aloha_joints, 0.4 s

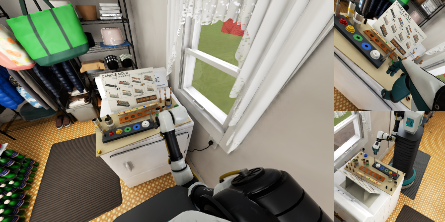R joints 13 -4 121 -3 -92 -8, 470 -219 1026, 8 -5 -100, 99 10 8, 47, tips 15 15 124, 24 78 125, 7 78 125, -10 40 66, -22 39 60. Torso joints 443. Base. Head -26 43. Camera 65 -43 1558, 66 -32 -69, -44 -90 0
[0.226, -0.069, 2.112, -0.045, -1.610, -0.144, 0.49, 0.015, 0.015, 0.124, 0.024, 0.078, 0.125, 0.007, 0.078, 0.125, -0.010, 0.040, 0.066, -0.022, 0.039, 0.060, 0.443, 0.000, 0.000, 0.000, -0.451, 0.752]

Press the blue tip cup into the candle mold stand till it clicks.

[0.227, -0.076, 2.111, -0.054, -1.610, -0.149, 0.50, 0.015, 0.015, 0.124, 0.024, 0.078, 0.125, 0.007, 0.079, 0.125, -0.010, 0.040, 0.066, -0.021, 0.039, 0.060, 0.443, -0.005, -0.014, -0.018, -0.451, 0.752]
